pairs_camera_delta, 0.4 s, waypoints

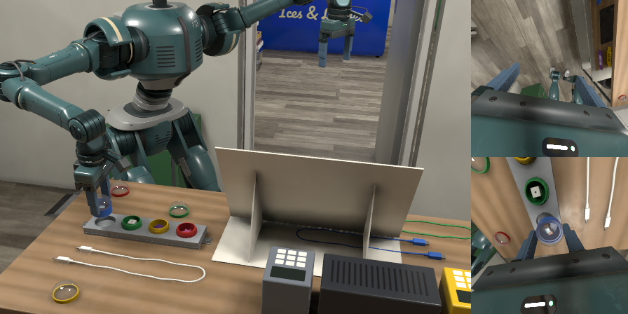R -322 108 1214, -1 84 55, -22 53 -82, 51. L 298 -293 1529, -1 90 43, -73 29 -62, 110. Base. Camera 1492, 1 -90 -43

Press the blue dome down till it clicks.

R: position x=+1 y=-8 z=+14 rotation rx=-0.3 ry=+0.0 rz=+0.0 grip=-2 | L: position x=+0 y=-1 z=+0 | base forward=+0 left=+0 turn_left=+0.0
